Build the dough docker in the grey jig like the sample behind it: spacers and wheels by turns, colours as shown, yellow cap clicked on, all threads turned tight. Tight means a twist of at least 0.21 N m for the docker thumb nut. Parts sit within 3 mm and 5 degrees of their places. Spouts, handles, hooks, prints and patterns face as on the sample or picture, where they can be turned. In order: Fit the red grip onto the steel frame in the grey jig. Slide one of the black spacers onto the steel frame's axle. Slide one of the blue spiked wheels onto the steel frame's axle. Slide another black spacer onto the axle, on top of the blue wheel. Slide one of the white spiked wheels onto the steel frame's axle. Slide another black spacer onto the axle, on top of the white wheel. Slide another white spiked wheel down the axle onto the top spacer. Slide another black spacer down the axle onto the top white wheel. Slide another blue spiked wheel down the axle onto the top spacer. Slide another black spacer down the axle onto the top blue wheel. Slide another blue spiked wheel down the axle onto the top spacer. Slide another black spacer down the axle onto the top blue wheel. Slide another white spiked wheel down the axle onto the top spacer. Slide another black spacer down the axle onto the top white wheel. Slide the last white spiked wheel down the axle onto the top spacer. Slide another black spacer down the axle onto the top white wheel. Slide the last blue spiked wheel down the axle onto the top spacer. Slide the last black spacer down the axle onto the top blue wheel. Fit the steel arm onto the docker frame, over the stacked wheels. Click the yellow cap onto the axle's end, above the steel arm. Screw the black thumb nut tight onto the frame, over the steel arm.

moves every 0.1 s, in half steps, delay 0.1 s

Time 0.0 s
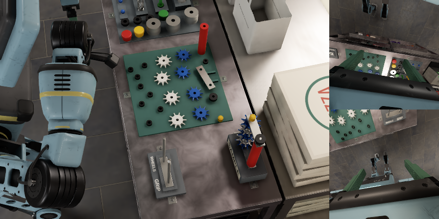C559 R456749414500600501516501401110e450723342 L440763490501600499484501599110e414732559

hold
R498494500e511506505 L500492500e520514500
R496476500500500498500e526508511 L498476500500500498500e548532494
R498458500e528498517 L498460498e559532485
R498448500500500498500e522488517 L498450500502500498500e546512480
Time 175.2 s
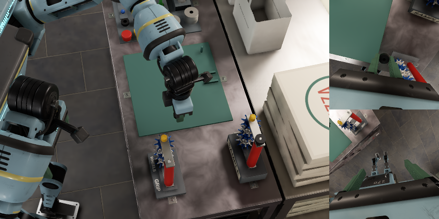C559 R447733366501600501479501402110e420716303 L513798424500600500531500405027e472725487

L437456427500468500500
L437458429500468500500
L435458429500468500500
L437458427500468500500
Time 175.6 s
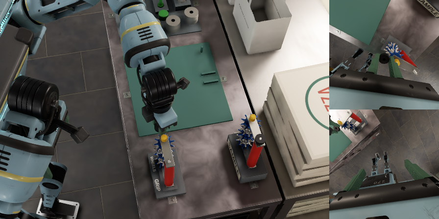C559 R447733366501600501479501402110e420716303 L500790410500600500550500413027e470719480

L456460423500468500500
L490466417500468500500
L528478420500470500500
L562492430500474500500
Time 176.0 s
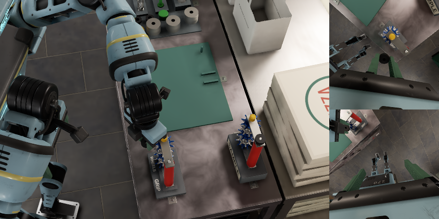C559 R446733366501600501479501402110e420716303 L494782393500600501569501428027e466714466

L566506450498482500500
L548518468498492498500
L526518485
L509510495
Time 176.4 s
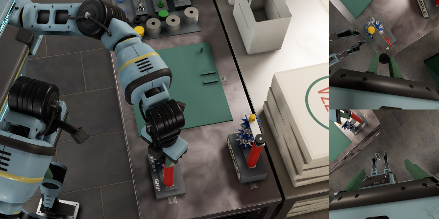C559 R447733366501600501479501402110e420716303 L506784383500600500576500435027e466723449

hold
hold
hold
L502500502
L505500505
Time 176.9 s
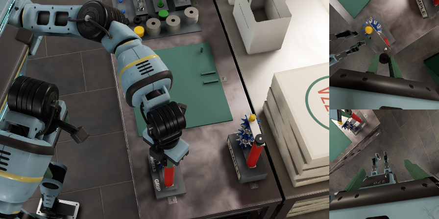C559 R447733366501600501479501402110e420716303 L506785383500600500576500435027e467724449

L509500509
L509500509
L509502509
L509502509
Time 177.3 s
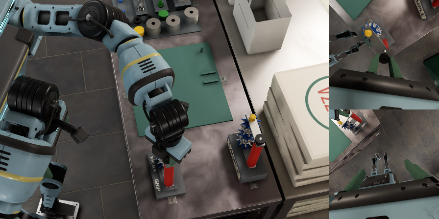C559 R447733366501600501479501402110e420716303 L508785385500600500576500435027e467724451

L507500507
L505502505
L502508502
L500512500
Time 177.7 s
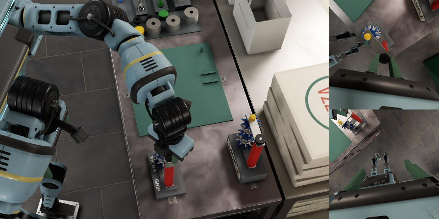C559 R447733366501600501479501402110e420716303 L509786386500600500576500435027e468725451

L500512500
L500512500
L500500500
hold
